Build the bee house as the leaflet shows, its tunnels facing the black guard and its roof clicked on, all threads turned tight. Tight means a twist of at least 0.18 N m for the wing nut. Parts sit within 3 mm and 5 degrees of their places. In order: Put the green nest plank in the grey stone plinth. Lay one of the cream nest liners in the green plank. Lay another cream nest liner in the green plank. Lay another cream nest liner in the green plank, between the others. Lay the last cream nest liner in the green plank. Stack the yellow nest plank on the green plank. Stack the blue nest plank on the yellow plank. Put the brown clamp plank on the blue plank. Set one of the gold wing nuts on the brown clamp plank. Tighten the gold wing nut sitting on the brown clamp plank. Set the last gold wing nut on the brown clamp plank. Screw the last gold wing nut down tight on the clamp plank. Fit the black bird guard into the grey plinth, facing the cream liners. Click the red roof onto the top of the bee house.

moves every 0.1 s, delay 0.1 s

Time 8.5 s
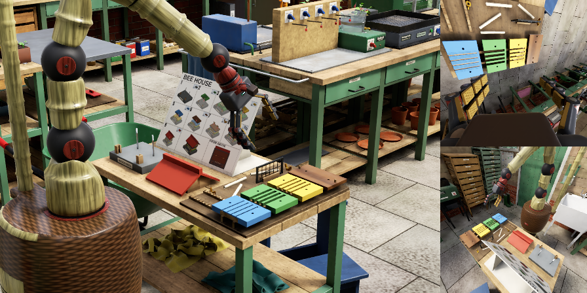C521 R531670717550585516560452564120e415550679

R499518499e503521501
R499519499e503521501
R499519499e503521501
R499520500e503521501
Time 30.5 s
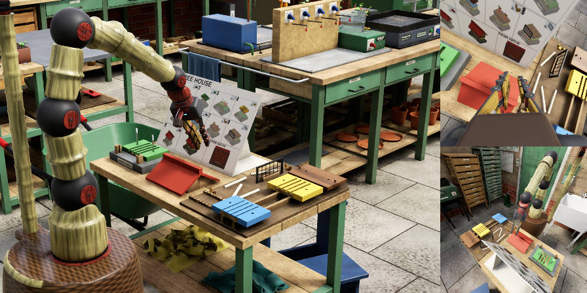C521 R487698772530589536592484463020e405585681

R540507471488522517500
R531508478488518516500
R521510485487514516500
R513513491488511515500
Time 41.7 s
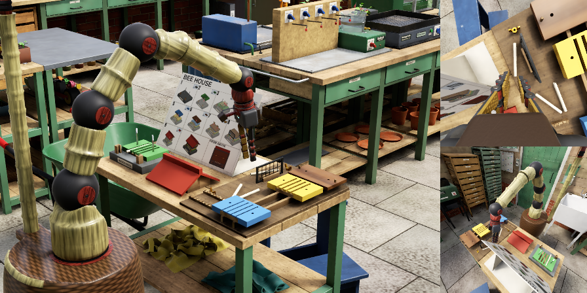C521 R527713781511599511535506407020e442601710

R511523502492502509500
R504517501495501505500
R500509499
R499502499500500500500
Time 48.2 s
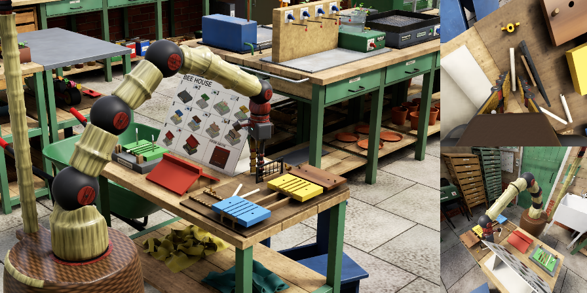C521 R532727783500600500532500405018e458615722

hold
hold
R500499498500500500497
hold
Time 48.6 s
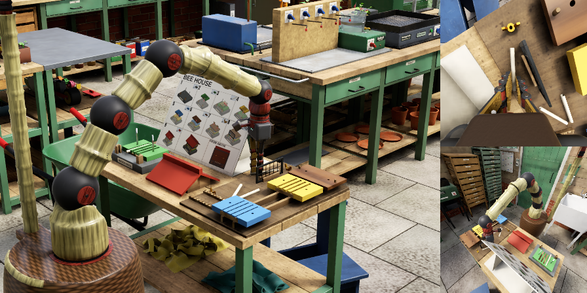C521 R532727783500600500532500405009e458615722

hold
hold
hold
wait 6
R499486498
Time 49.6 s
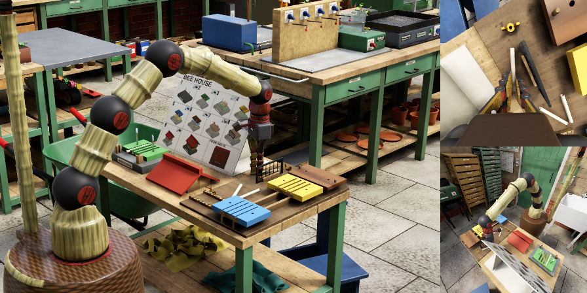C521 R532727783500600500532500405008e458615722

R495473497500499500500
R481459495501497500500
R464456491500496501500
R450458489500495501500
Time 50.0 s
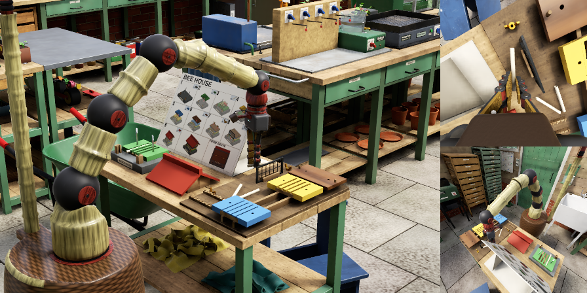C521 R527717782500600501535501406008e454610719

R443465490500495501500
R438472492500494501500
R436476495500494502500
R434480498500494502500
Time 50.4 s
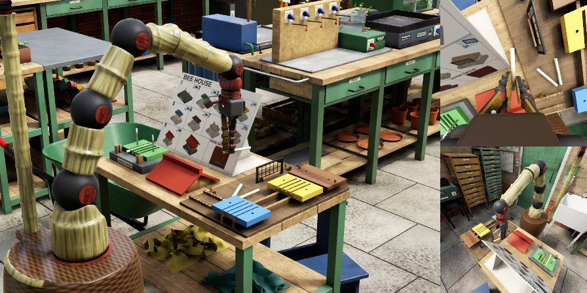C521 R505704778500600501542501409008e437598710

R434482501500494502500
R433484505500493501500
R434485509500493502500
R434487514500493502500
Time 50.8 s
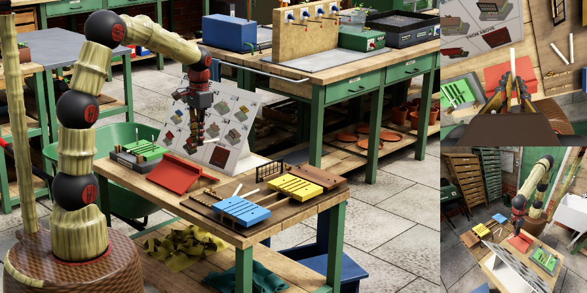C521 R478697779499600502550502413008e421590701

R436489519500493502500
R437490525500493502500
R439492530500493503500
R443494536499493503500
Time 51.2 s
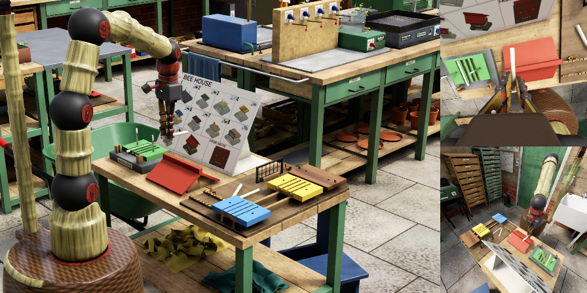C521 R453693787498600501558502418008e411588698

R447497541498493503500
R455502547497493503500
R463509546497494503500
R477520533498496502500
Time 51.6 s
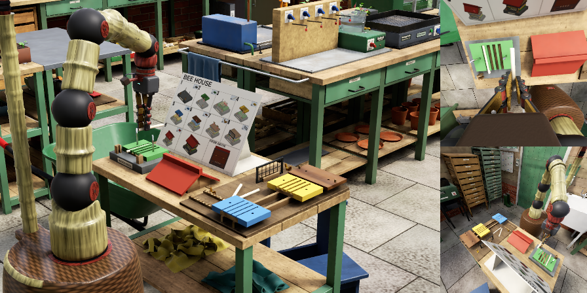C521 R433693804495600497565501424008e409590708

R489528516499498502500
R497533503
R499534499
R499531499
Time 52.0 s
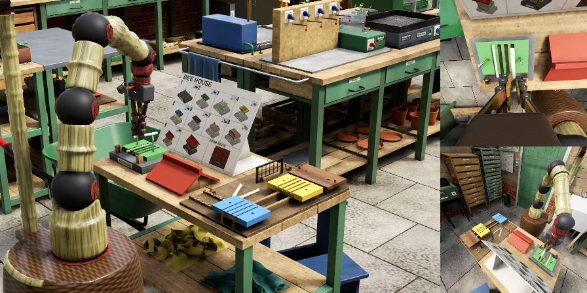C521 R428705810493600494567500426008e410595720

R500525499
R500514499
hold
hold
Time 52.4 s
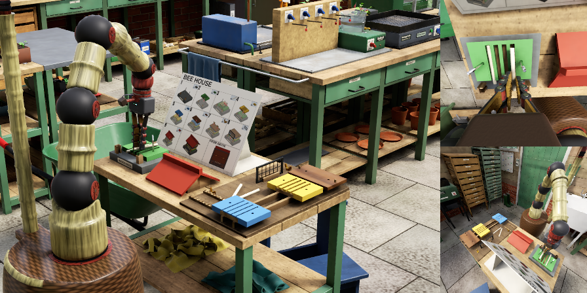C521 R428714811493600495567501426008e411598723

hold
hold
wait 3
R500503499500499500500
R501508499500499499500
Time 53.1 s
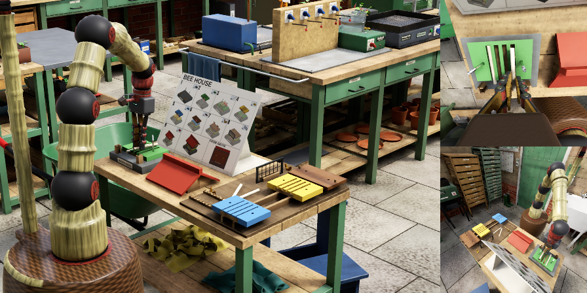C521 R428714811493600495567501426008e411597723

R502508500
R502504501
hold
hold
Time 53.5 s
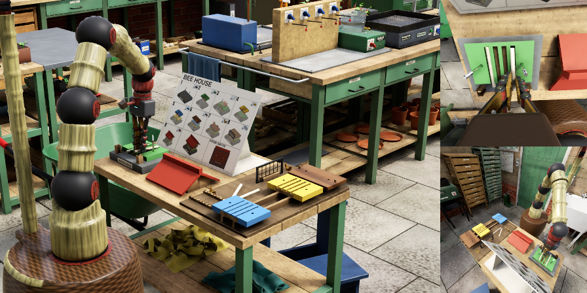C521 R429717811494600494568500427008e411599725

hold
R500498498500500500507
hold
hold
R500498499
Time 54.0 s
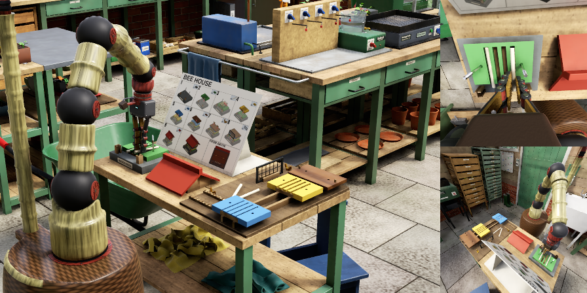C521 R429717811494600494568500427009e411599725

hold
hold
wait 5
R494496493500500500485
R488494487
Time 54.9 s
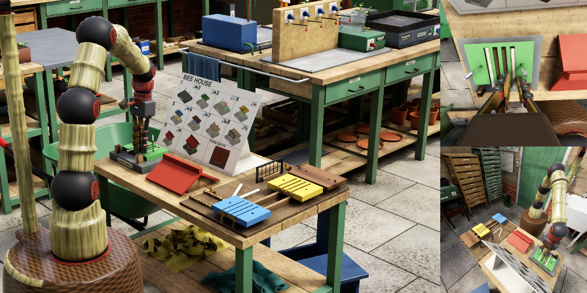C521 R429717811494600494568500427015e411599725

R482494480
R479496476
R481500477
R486502483
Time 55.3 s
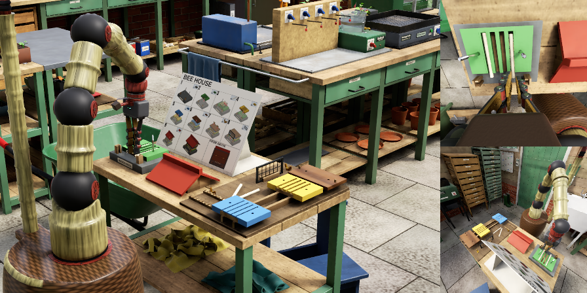C521 R423716805494600495568500427006e408595719

R493507491
R498510497
R501511499
R502507500
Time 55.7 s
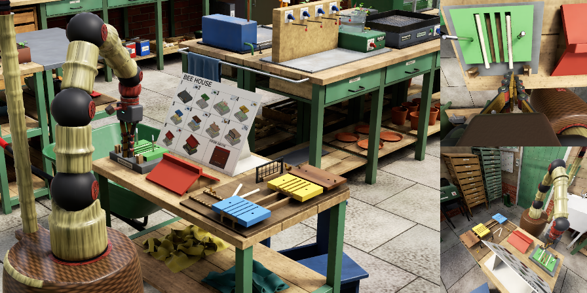C521 R419719800494600494568500427000e407595717

R503502501
R503499502
R503498502
R503498502
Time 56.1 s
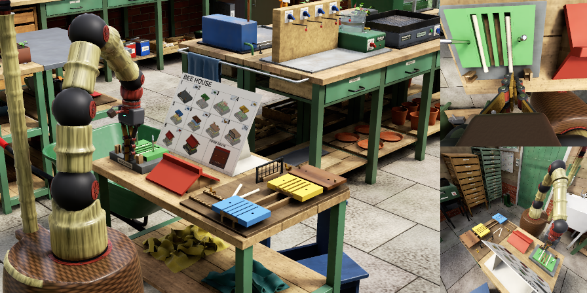C521 R420721801494600494568500427000e407596719

hold
hold
hold
R499495498
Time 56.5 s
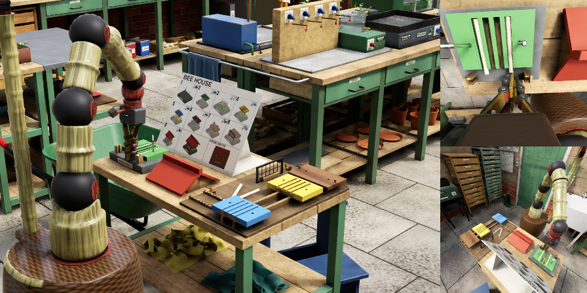C521 R421721802494600494568500427000e408596719

R498491497
R499485498
R500481501500500500516
R502480505
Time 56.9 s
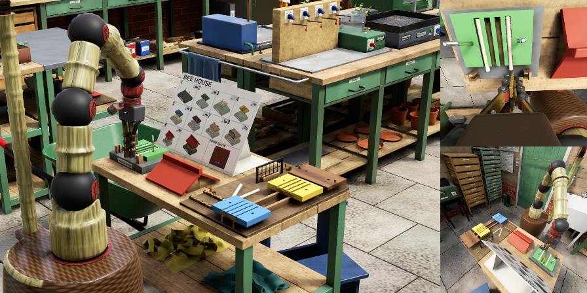C521 R421718802494600494568500427000e407595718

R502483506
R502490504
hold
hold
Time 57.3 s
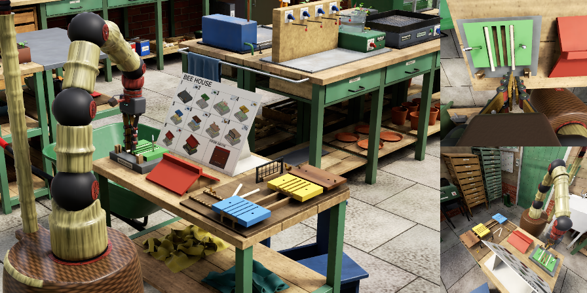C521 R421713804494600494568500427006e407594717

hold
hold
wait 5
R500495499504503499504
R502491498509506498500
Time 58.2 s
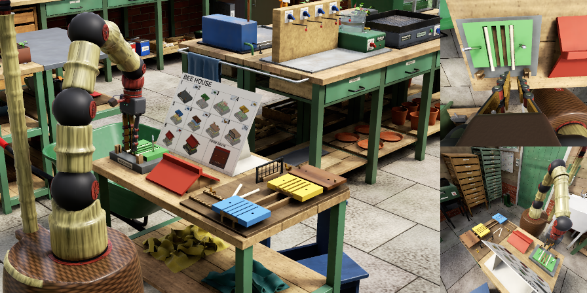C521 R421713804494600494568500426016e407595717

R507487495515511497500
R513486492518516497500
R521486488520521497500
R529488484520525498500
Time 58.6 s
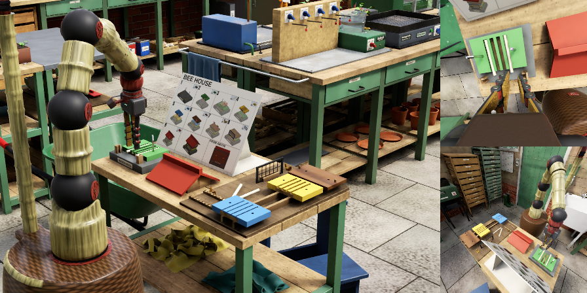C521 R425708802498599516554514417020e405590705

R536490480519529500500
R542491477518533502500
R546493474516536504500
R548495473514537505500
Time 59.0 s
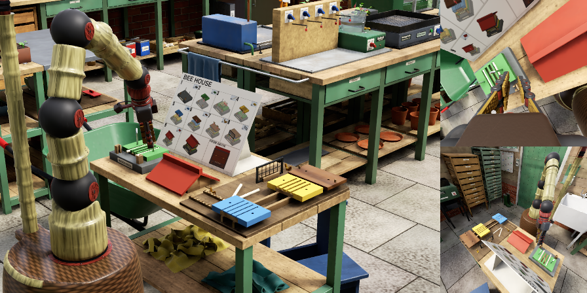C521 R440705795509591540516538409020e403587686

R550497472512537506500
R551498471510537508500
R551499470508538509500
R552501469506538510500
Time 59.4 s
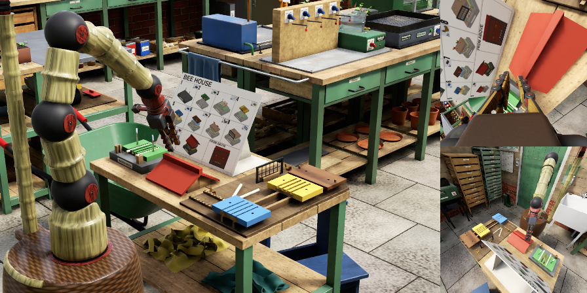C521 R460704784521586547466551421020e401587678

R552502469504538511500
R553503469503538513500
R553504469502538514500
R553506468500537514500
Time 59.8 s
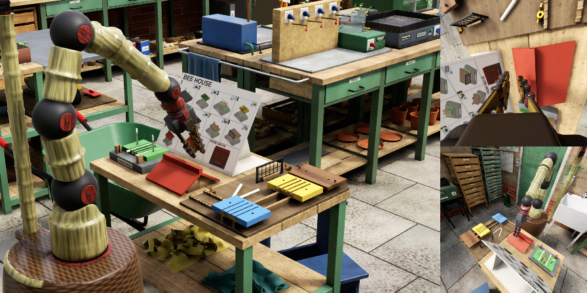C521 R481706773529588539424545453020e404587680

R553509468497536515500
R552511468495536516500
R549515470492534517500
R543517472491531518500
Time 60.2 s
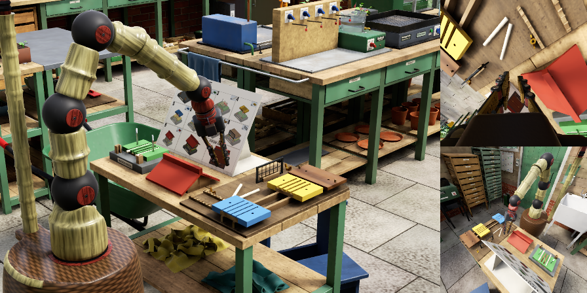C521 R502710761523595522403525496020e416588688

R533521478489525518500
R523523484489520516500
R512522491491513512500
R504518495495507507500
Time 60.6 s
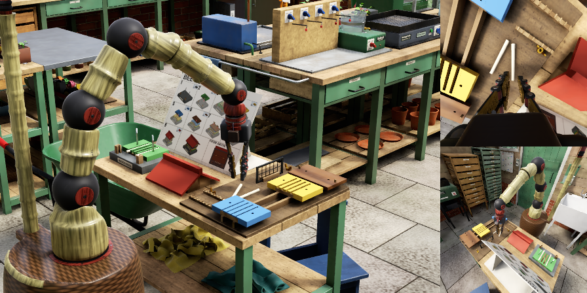C521 R515719754504600504404503527020e436595699

R500509498498503503500
Re508499506
Re505497504
hold
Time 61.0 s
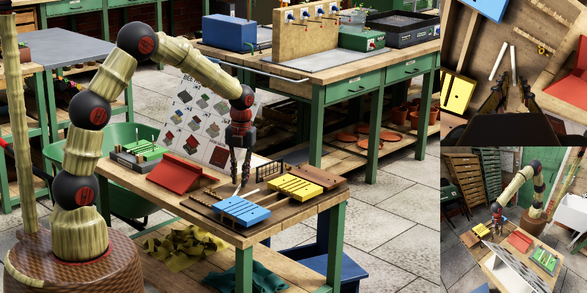C521 R515722753499600500405499531020e442598702

hold
R499499499
hold
hold
R499499499
hold
hold
R499498499
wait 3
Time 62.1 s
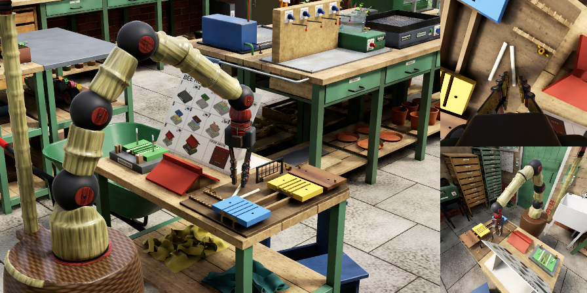C521 R515723753500600500405499531020e442598703

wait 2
R499503498500499499500
R499507498
R498510498
R499508499
R499505499
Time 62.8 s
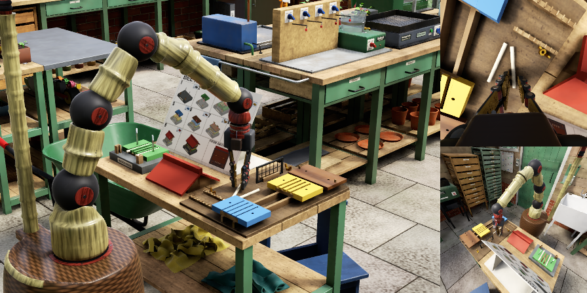C521 R515726753500600500405500530020e443598703

hold
hold
R499499499500500500489
hold
R500499499
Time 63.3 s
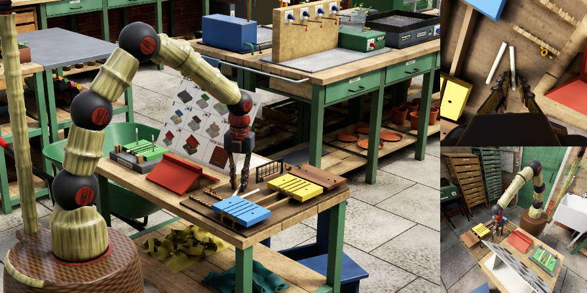C521 R515727753500600500405500530020e443599704

hold
hold
hold
hold
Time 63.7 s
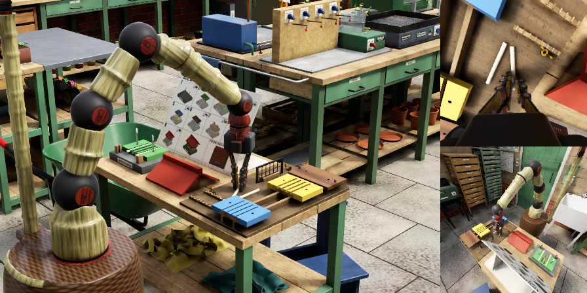C521 R515727753500600500405500530009e443599704

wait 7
R498486500500497500500
R494473503500493500500
R481462513500484500500
R467462523500476500500
R455466532501469501500
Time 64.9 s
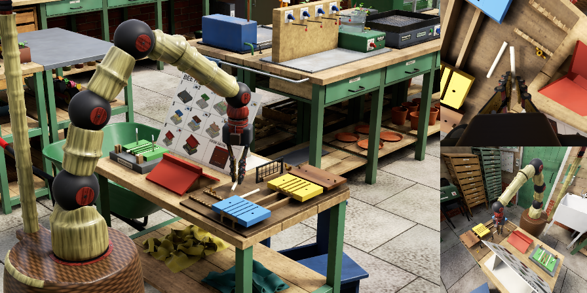C521 R512719754500600500402500520009e438596702

R450473536501466501500
R448478538501464501500
R447482538501462501500
R447484537501461502500
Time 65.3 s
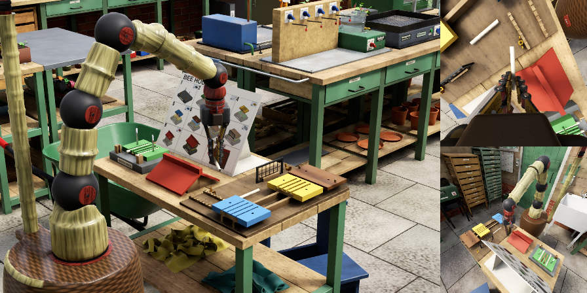C521 R493708768500600501403501475009e426592701

R448486536501461502500
R450487536502461502500
R450489535502461501500
R451491535502461501500
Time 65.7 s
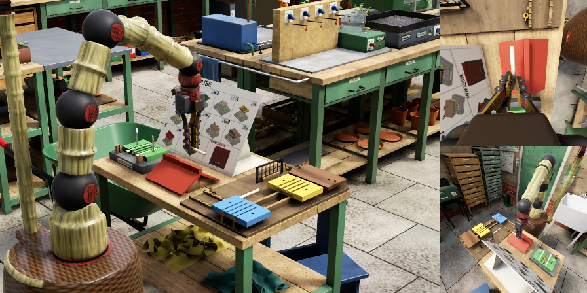C521 R472702783499600501430500429009e419590703

R451491534501461502500
R452492534501461502500
R452493534501461502500
R452494534501461502500
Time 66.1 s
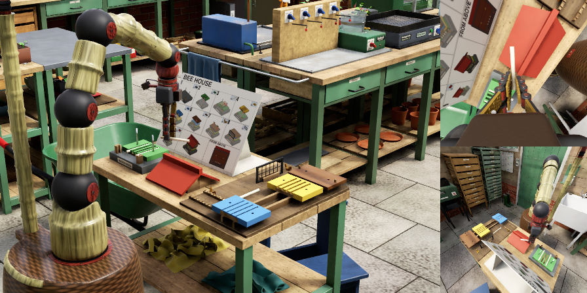C521 R452699797498600501477500403009e414591708

R452495533501461502500
R454497532501461503500
R457500530500461503500
R466508524499463503500
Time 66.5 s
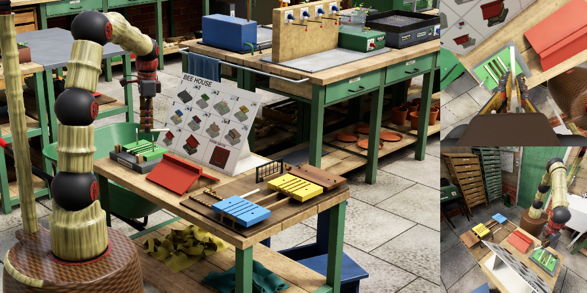C521 R433697810496600499530501405009e410593715

R476517516498468503500
R488526507499480503500
R496531501e503508519
R500530498
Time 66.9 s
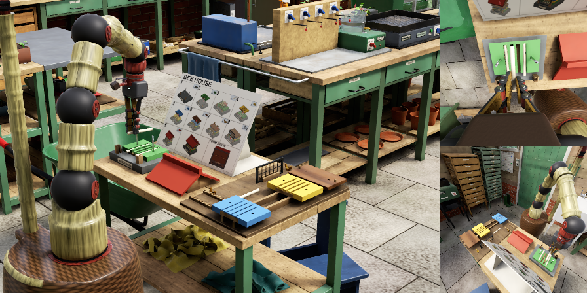C521 R422704818494600494567500426009e408597725

R500524498501500500500
R500515498
hold
hold
